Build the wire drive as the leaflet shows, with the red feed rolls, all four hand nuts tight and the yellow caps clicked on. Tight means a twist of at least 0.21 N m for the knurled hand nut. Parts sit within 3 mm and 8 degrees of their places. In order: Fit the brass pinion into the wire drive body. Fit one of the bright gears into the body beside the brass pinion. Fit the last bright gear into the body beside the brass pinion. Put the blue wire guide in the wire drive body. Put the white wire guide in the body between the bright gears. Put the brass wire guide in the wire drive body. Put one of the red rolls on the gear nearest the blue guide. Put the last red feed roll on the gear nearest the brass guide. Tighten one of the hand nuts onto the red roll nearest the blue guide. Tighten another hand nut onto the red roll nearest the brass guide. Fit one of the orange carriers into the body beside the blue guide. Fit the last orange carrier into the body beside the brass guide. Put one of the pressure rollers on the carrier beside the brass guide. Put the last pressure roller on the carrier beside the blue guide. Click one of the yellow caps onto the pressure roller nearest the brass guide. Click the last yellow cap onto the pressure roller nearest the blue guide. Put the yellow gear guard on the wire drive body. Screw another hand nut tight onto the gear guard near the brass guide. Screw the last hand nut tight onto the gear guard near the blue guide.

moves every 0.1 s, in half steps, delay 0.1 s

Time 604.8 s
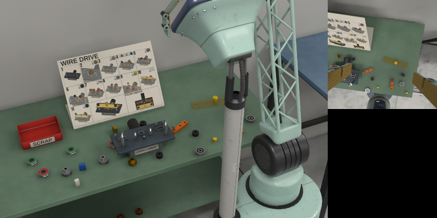C537 R520724676500600500593500536176e568603574

hold
B500502500
B500506500
B500511500
B500517500
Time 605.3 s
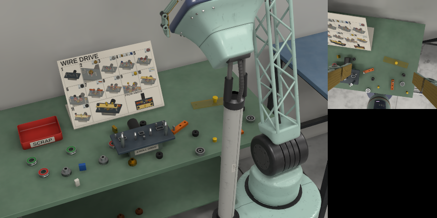C537 R519724675500600500593500536176e567603574

B500524500
B500530500
B500535500
B500539500
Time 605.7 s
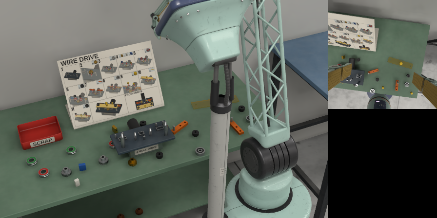C537 R509724671500600500593500536176e558603570

B500544500
B500548500
B500553499
B500557499
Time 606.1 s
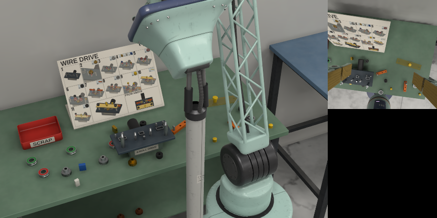C537 R491724664500600500593500536176e541603564

B499560500
B499563500
B500565500
B500568500
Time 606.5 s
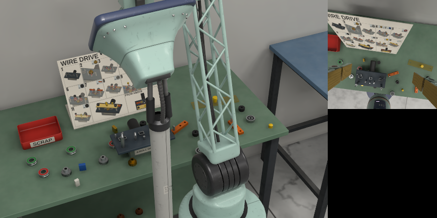C537 R467724655500600500593500536176e517603554

B500569500
B500570499
B500570499
B499570500
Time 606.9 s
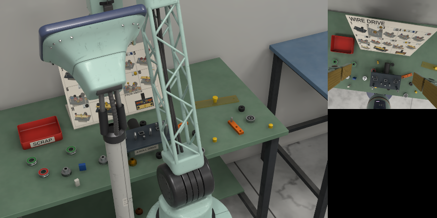C537 R439724644500600500594500535176e490603544

B499570500
B500569500
B500567500
B500566500
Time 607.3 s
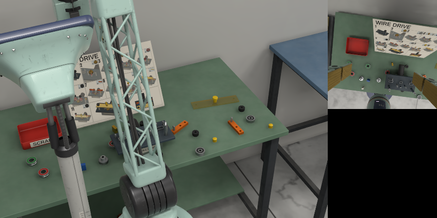C537 R411725634500600500593500535176e462603533

B500564499
B499561499
B499557500
B500553500
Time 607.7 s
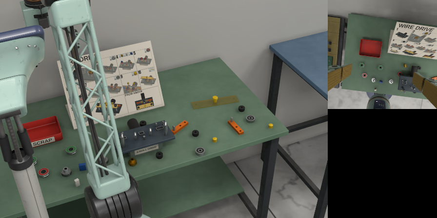C537 R386724624500600500594500535176e436603523

B500549500
B500545500
B500540500
B499535500
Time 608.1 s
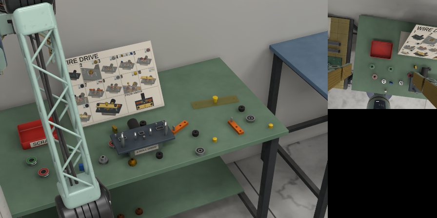C537 R366724617500600500594500535176e416603516

B499529500
B500524500
B500518500
B500512500
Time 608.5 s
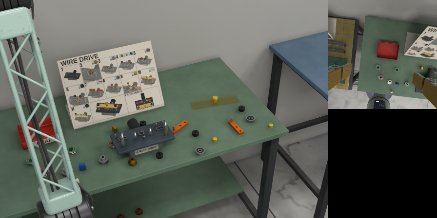C537 R355725612500600500594500535176e403603511

B500506500
hold
hold
hold
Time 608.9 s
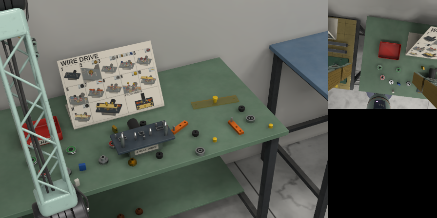C537 R353724611500600500594500535176e400603509

hold
R515506495
R533516491500500500493
R558534485
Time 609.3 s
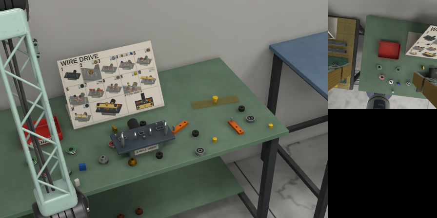C537 R355725611500600500594500535176e401603509

R575554480500500500468
R587562476
R589560475502500499460
R589560477501500497469
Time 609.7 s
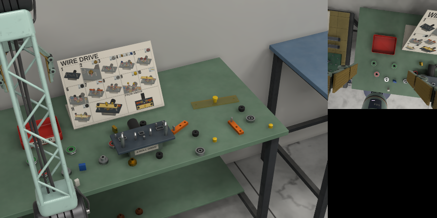C537 R372737606499600500594501535143e406602506

R591560477501500496460
R591558477501500496472
R591556475501500496461
R591554477
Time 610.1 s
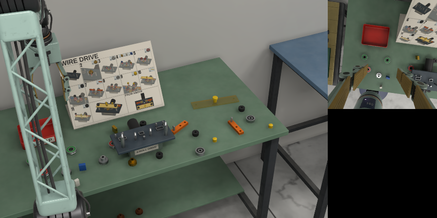C537 R391750601498600500593502536089e411601505

R593554476501500496460
R596550473
R597548475501500496479
R597546475
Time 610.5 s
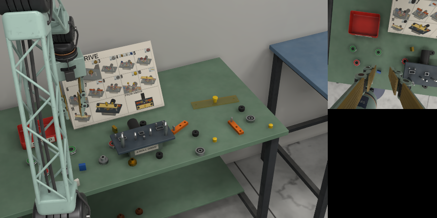C537 R411762596498600500593502536040e417601506

R597544475
R601540474
R601536474
R603532473
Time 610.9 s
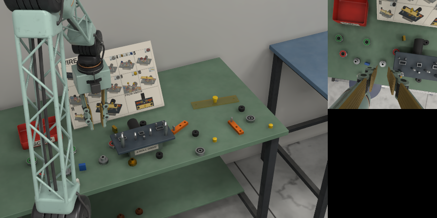C537 R433771590497600500593503536034e424602508

R603528473
R595518476
R582510480
R558504485
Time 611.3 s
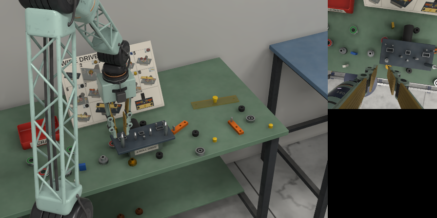C537 R453776585497600501593503536034e432603510

R539502490
R520500496
hold
hold
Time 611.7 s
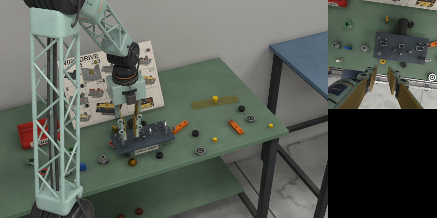C537 R461777583499600500593501536034e435603510

hold
hold
R500510500e499510498
R500528500e499528498
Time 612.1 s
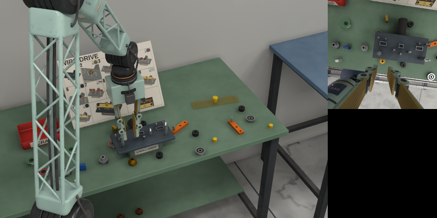C537 R460777583500600500593500536034e434603510

R500542500e500542500
R500546500e500544500
R500540500e499542496
R500528500e499530496
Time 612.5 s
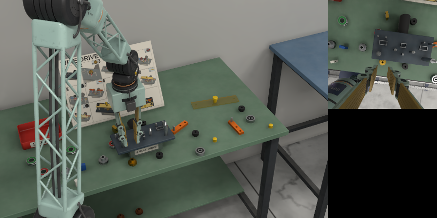C537 R460786583500600500593500536034e434610511

hold
hold
hold
hold
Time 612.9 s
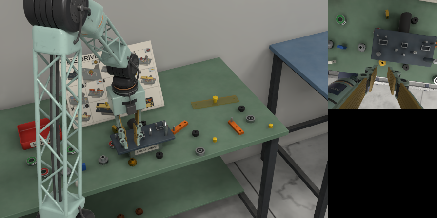C537 R460788583500600500593500536034e434614510

hold
R500514500
R500528500
R501532502
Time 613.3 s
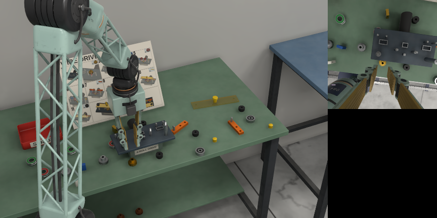C537 R460790583500600500593500536034e435614511

R500524500
R500512500
R500506500
hold
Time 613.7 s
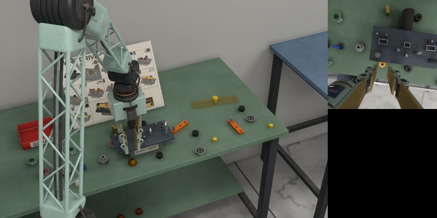C537 R460794583500600500593500536034e436616516

hold
hold
R499514498500500500497
R499530498500500500494
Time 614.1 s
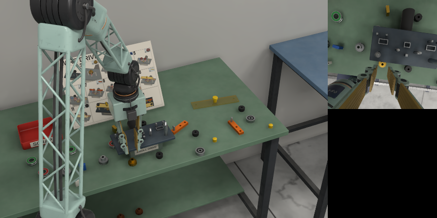C537 R460795583500600500593500536034e436616516

R500542500
R499546498
R500548500
R500544500
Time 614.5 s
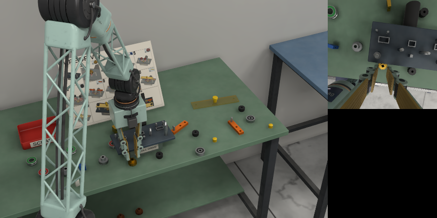C537 R460804583500600500593500536028e439619523

R500534500
R499524498
R500512500
R500504500
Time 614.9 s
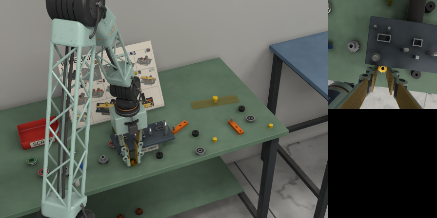C537 R460811583500600500593500536028e442622530

hold
hold
R500500500500500500472
hold
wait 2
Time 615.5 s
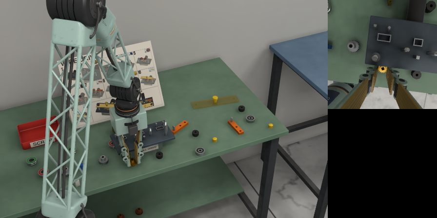C537 R460811583500600500593500536023e442622531

hold
hold
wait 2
R495490491
R492480482
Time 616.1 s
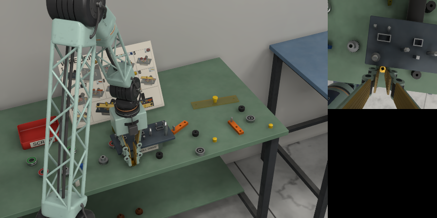C537 R460811583500600500593500536017e442622531

R492460482502502499500
R497448490500508500500
R499446496498528501500
R501452504496550501500
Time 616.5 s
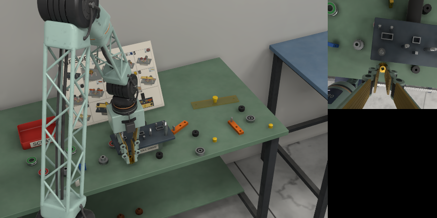C537 R459803579501600501594499533017e438618521

R502456506498562501500
R502456508498562501500
R504456511500562500500
R507458515500562500500
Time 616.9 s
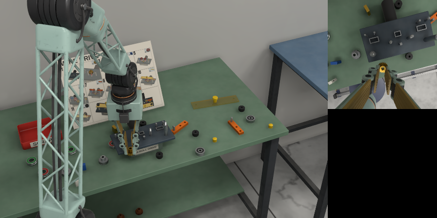C537 R459793580501600500600499492017e435615513

R508460518501562502500
R509464522501560502500
R513468527500560500500
R515474533500562500500
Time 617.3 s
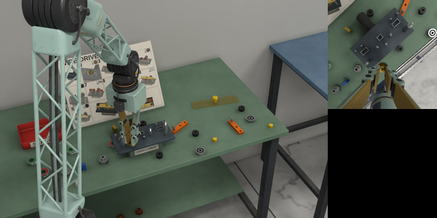C537 R461784584500600500585500448017e434614508

R517484539500562500500
R517494541500562500500
R517506541500562500500
R517512541502562499500
